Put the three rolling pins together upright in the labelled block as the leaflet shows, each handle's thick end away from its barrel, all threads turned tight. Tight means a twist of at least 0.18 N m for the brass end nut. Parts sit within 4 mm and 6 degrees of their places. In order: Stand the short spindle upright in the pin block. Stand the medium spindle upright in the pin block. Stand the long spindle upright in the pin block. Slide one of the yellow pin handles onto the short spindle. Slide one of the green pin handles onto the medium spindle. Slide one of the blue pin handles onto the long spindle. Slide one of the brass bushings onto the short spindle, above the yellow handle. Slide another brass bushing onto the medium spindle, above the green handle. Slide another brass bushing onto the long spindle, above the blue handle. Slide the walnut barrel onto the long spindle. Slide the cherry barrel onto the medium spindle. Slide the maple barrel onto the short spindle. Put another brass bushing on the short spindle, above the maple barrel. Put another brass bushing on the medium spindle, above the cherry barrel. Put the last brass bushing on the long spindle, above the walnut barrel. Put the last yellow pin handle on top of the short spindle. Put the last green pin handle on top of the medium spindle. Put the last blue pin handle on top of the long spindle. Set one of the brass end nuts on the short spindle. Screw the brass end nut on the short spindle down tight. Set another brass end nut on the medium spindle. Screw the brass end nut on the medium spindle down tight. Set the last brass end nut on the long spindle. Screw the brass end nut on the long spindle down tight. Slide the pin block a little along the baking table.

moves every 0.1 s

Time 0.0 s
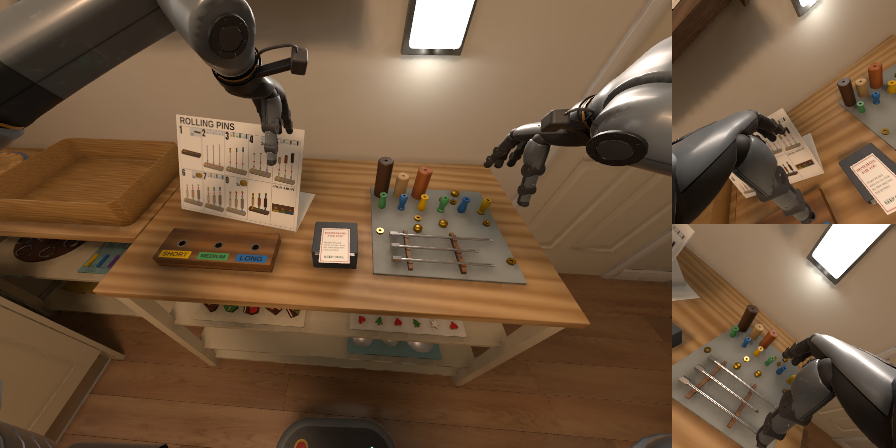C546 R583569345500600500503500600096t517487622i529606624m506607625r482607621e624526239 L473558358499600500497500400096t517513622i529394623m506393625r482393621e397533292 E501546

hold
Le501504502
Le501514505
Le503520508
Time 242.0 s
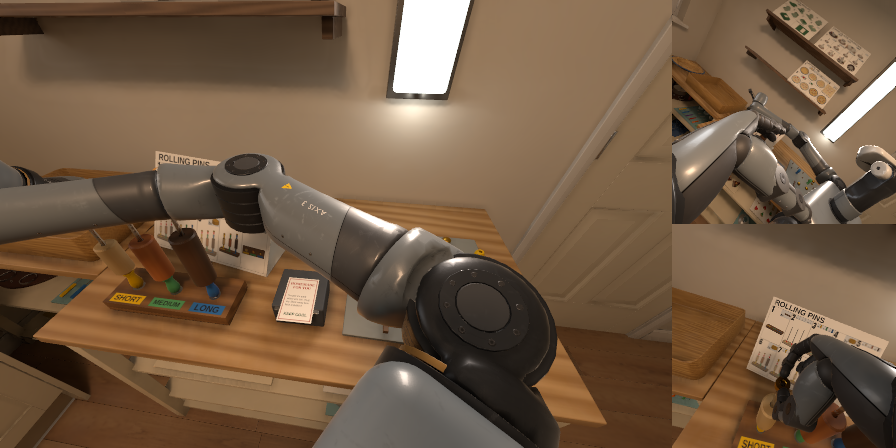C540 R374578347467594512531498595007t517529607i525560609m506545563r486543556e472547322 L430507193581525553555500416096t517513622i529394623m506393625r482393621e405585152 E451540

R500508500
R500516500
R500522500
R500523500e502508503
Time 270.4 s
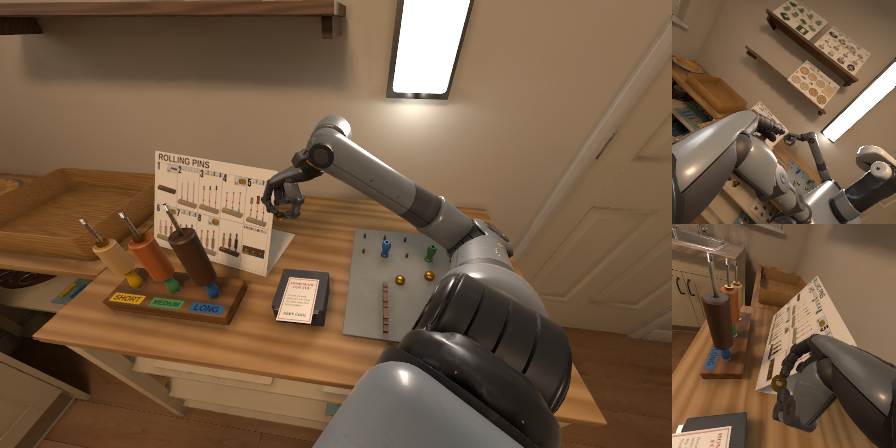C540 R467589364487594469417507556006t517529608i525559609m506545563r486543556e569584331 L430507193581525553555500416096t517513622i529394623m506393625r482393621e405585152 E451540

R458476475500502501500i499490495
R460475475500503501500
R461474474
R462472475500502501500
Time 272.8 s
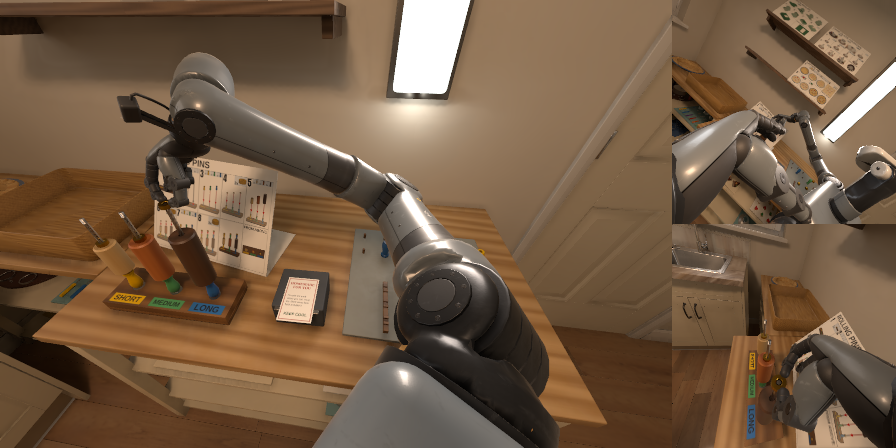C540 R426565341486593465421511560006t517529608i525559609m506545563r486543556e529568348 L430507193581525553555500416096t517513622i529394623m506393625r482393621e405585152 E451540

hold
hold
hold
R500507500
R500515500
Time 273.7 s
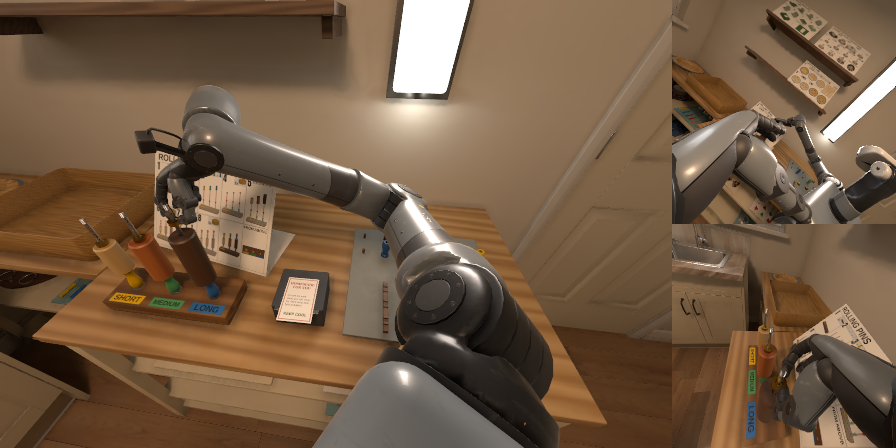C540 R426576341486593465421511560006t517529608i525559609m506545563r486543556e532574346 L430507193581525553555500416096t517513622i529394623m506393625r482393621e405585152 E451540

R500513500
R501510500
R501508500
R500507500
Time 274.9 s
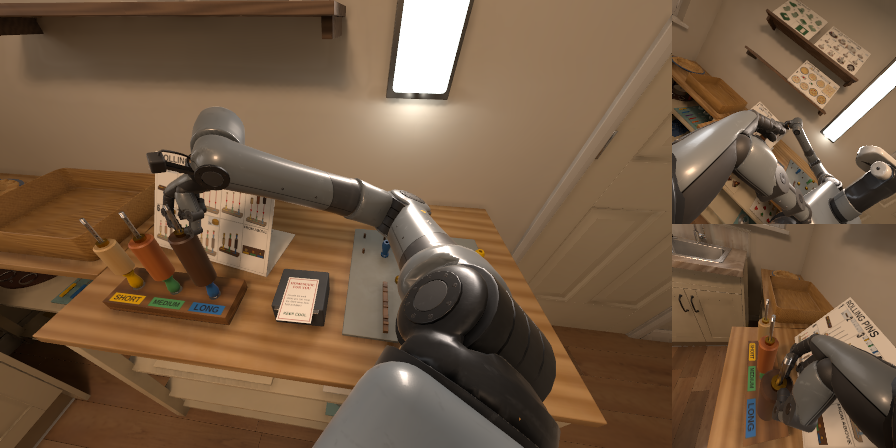C540 R426582341486593465421511560007t517529608i525560609m506545563r486543556e534576346 L430507193581525553555500416096t517513622i529394623m506393625r482393621e405585152 E451540

R501499501t500497500i500502500
R502496504t500497500i500503500
R503493506t501495500i501507500m500499503r500499503
R503492507t500494500i501509500m500500506r500498506
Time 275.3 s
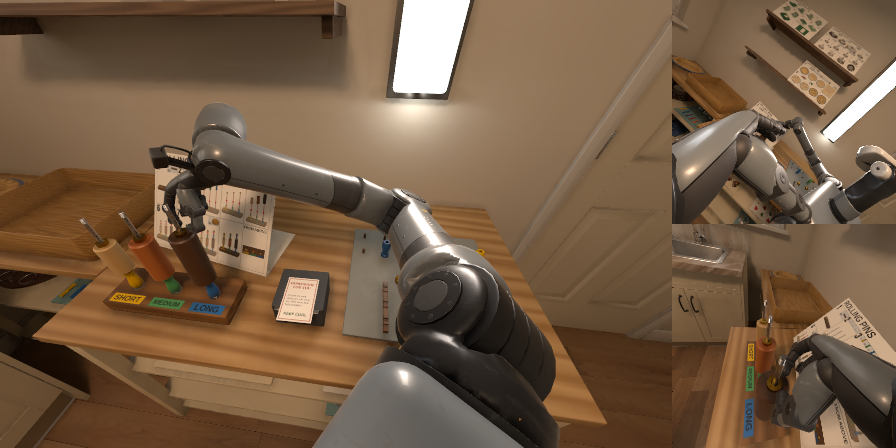C540 R426580343486593465421511560013t517525608i525564609m506544564r486543557e534575346 L430507193581525553555500416096t517513622i529394623m506393625r482393621e405585152 E451540

R502493506t500496500m500501507r500498507
R501496503t500499500m500500506r500499506
R501498501m500500505r500499505
Rm500499504
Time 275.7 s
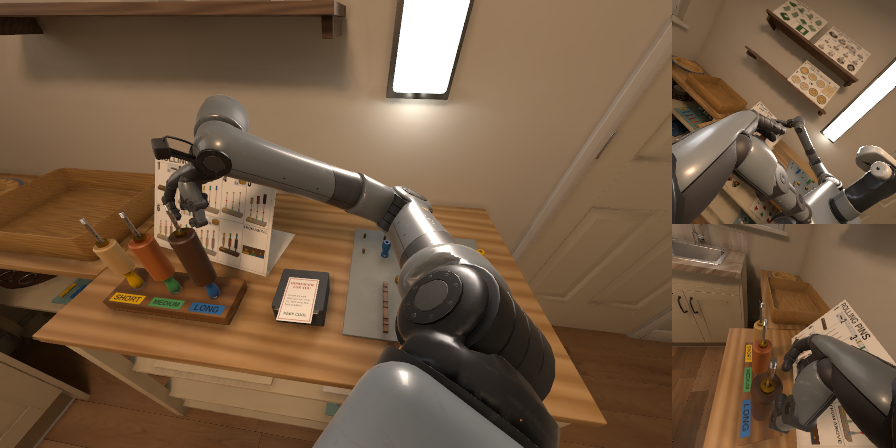C540 R427578344486593465421511560020t517521608i526571609m506544572r487540565e534574346 L430507193581525553555500416096t517513622i529394623m506393625r482393621e405585152 E451540

hold
hold
Rt500498504i500504506
Rt500489512i501514514
Rt499476515i502526515
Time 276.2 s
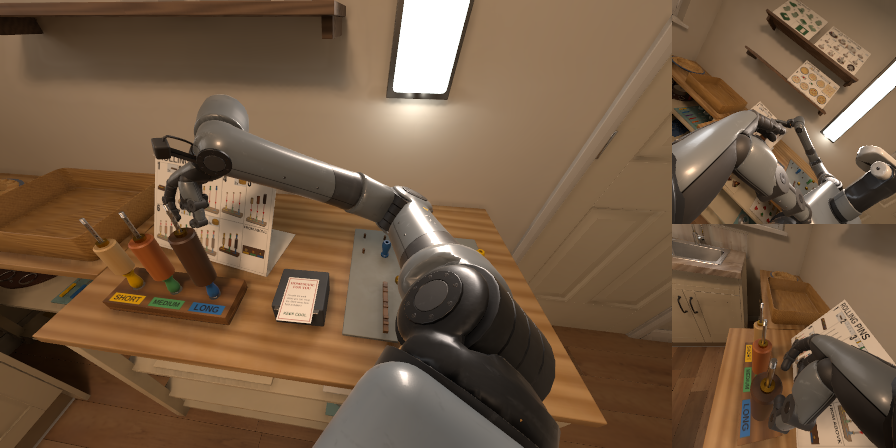C540 R427578344486593465421511560026t517518613i526577617m506544574r487540566e534574346 L430507193581525553555500416096t517513622i529394623m506393625r482393621e405585152 E451540

Rt500472510i503528507
Rt500477502
hold
hold
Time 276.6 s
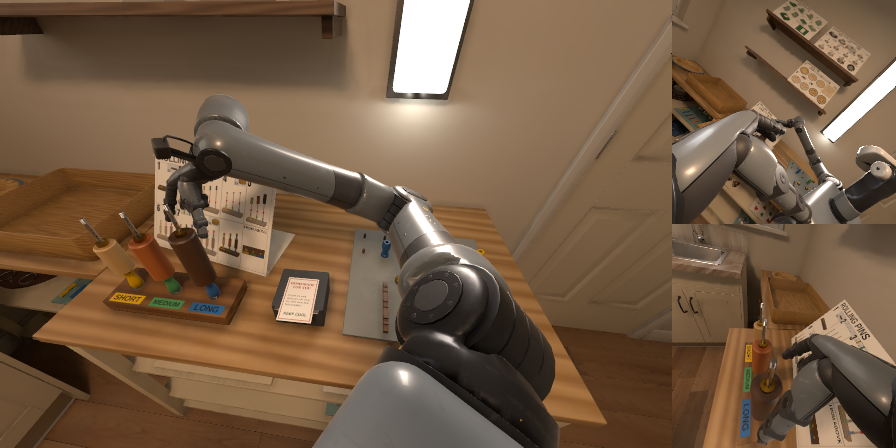C540 R427578344486593465421511560069t517489622i529604624m506544574r487540566e534574346 L430507193581525553555500416096t517513622i529394623m506393625r482393621e405585152 E451540

Ri500501500
hold
Rt500507502i499495501
R508501505t500514502i499488501
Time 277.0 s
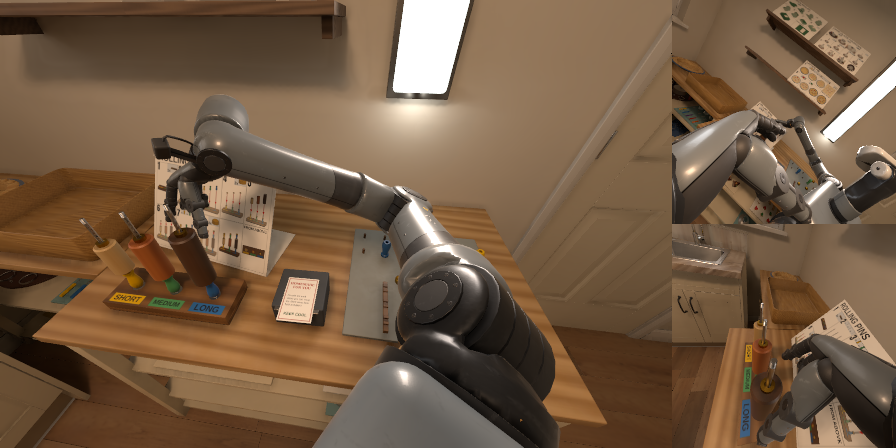C540 R427578345486593465421511560065t517491623i529601625m506544574r487540566e534574346 L430507193581525553555500416096t517513622i529394623m506393625r482393621e405585152 E451540

R519501512t500517501i499489500
R531502519500501500500t500513500i499491499
R540503524500503500500t500510500i499491500
R544503526500505500500t500512500i499488500
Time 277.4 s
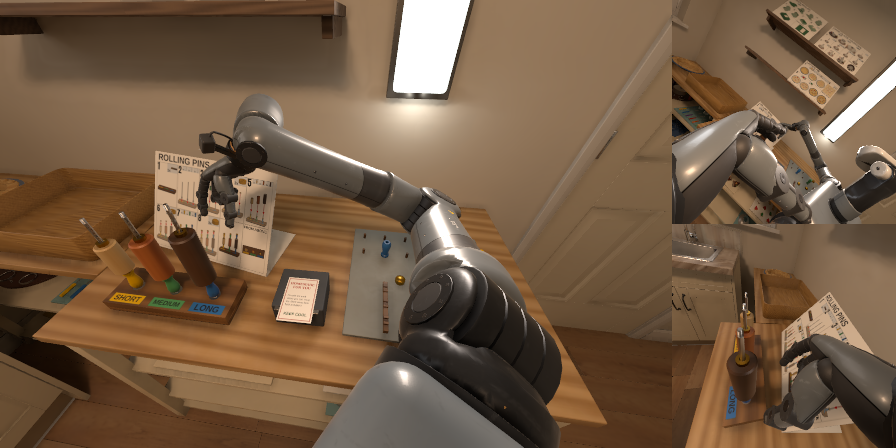C540 R442579353484593466423510563041t517508624i527587625m506544574r487540566e547574344 L430507193581525553555500416096t517513622i529394623m506393625r482393621e405585152 E451540

R545503527500507500500t500508500i499488500
R545503526500508499500i499489500
R546503524500509499500i500495500
R548503523500510499500t500501500i500497500
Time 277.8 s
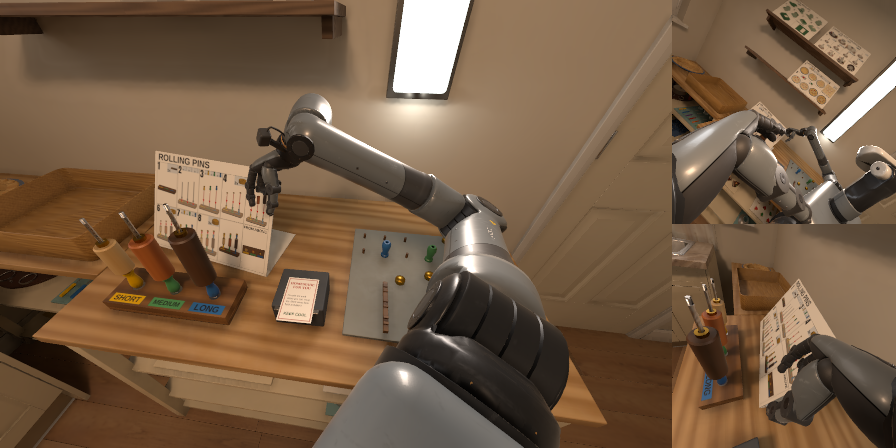C540 R462581365480593468432510572028t517515624i526575625m506544574r487540566e565574338 L430507193581524553555500416096t517513622i529394623m506393625r482393621e405585152 E451540

R549503522500511499500t500502500
R549502521500511499500t500504500
R550503519500512499500i500495499
R550503517501512499500t500501500i500499500
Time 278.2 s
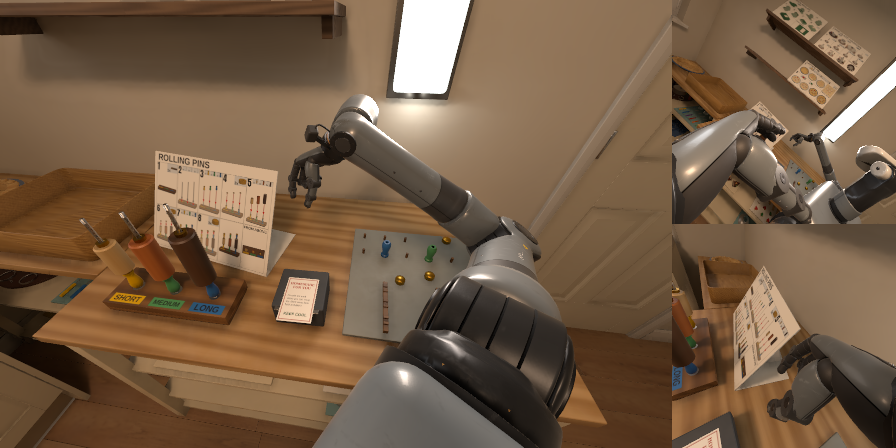C540 R484582373475593473445510583023t517518624i526572625m506544574r487540566e576580328 L430507193581525553555500416096t517513622i529394623m506393625r482393621e405585152 E451540

R550503515501512499500t500501500i500501500
R552503513500513499500
R553504511500513499500
R552504510500513499500
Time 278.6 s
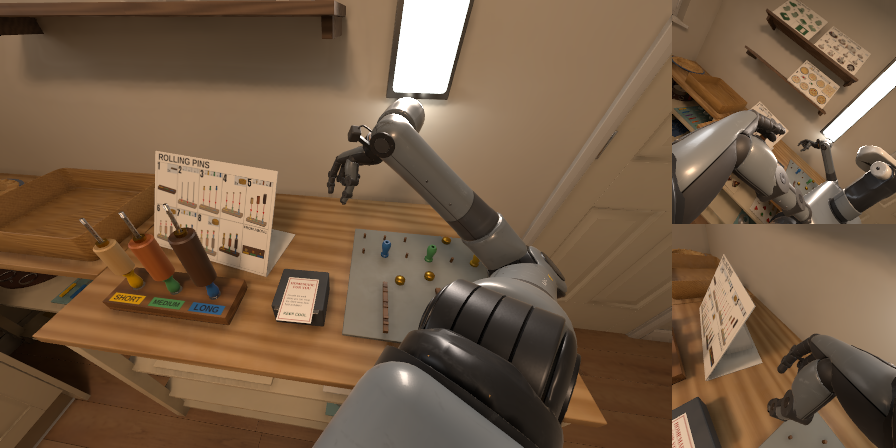C540 R506583379470593479462509592024t517518624i526574625m506544574r487540566e584587316 L430507193581525553555500416096t517513622i529394623m506393625r482393621e405585152 E451540

R552505508500514499500
R552505506500514499500
R553506504500513499500
R553506503500513499500
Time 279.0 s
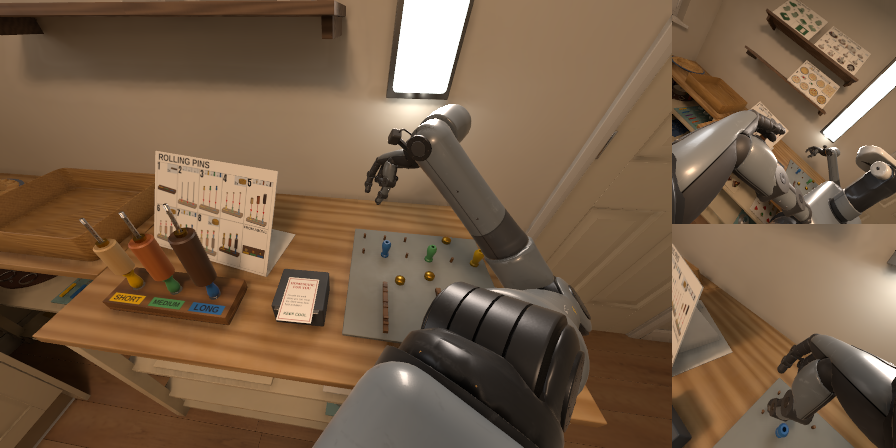C540 R529585381467593486482509598024t517519624i526574625m506544574r487540566e589593305 L430507193581525553555500416096t517513622i529394623m506393625r482393621e405585152 E451540

R553507501500513499500
R553508500500514500500
R552508498500514500500
R553509496500513499500
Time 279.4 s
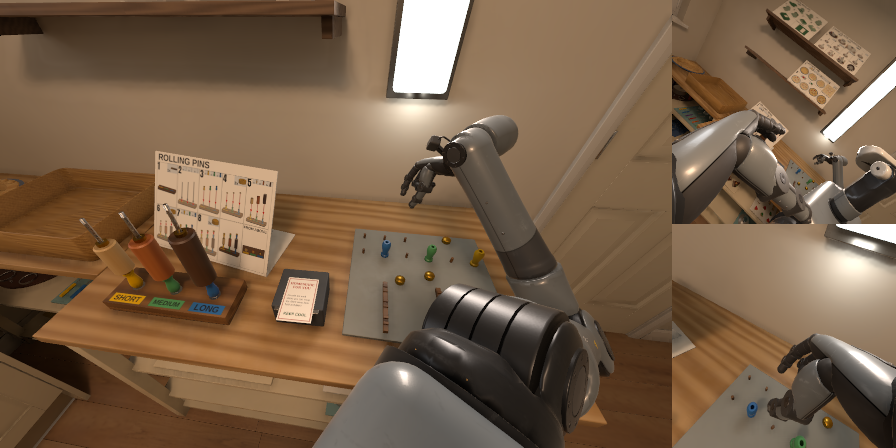C540 R553588381465593493502508600024t517519624i526574625m506544574r487540566e591597294 L430507193581525553555500416096t517513622i529394623m506393625r482393621e405585152 E451540

R553509495500513499500
R552510494500513499500
R550512493500512499500
R550514492500513499500
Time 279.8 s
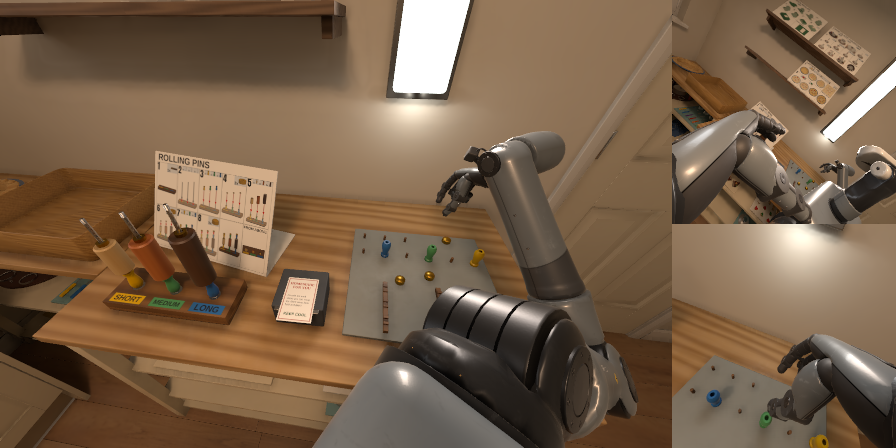C540 R576593378465594500522508597024t517519624i526574625m506544574r487540566e592600283 L430507193581525553555500416096t517513622i529394623m506393625r482393621e405585152 E451540

R549515490500513500500
R548517489500513500500
R547519488500513499500
R545523487501513499500
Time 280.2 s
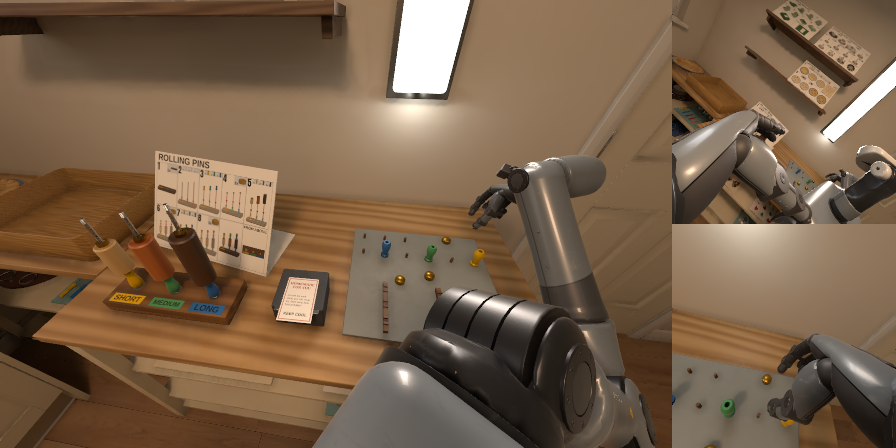C540 R597601373466594507540508591024t517519624i526574625m506544574r487540566e591603274 L430507193581525553555500416096t517513622i529394623m506393625r482393621e405585152 E451540

R543526485501512499500
R539531484500512499500
R533536483500512500500
R523540484500511500500
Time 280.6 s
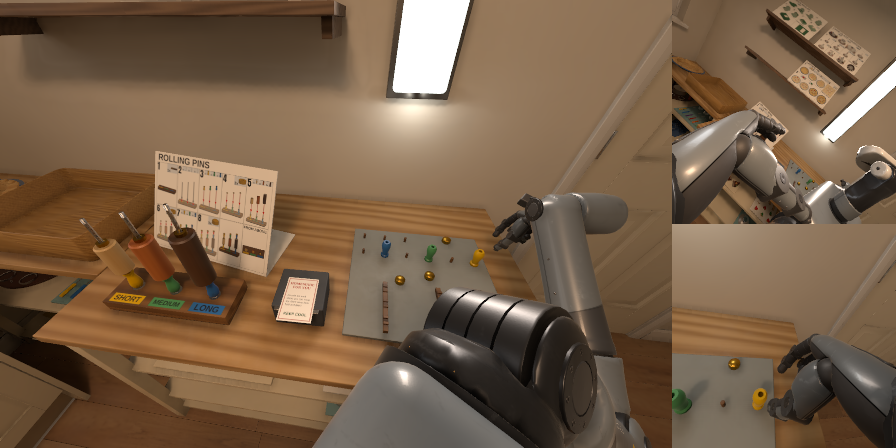C540 R613615366468594514556507582024t517519624i526574625m506544574r487540566e586607264 L430507193581525553555500416096t517513622i529394623m506393625r482393621e405585152 E451540

R513541487500509499500
R506535490500506499500
R501524494500503500500
R499513497
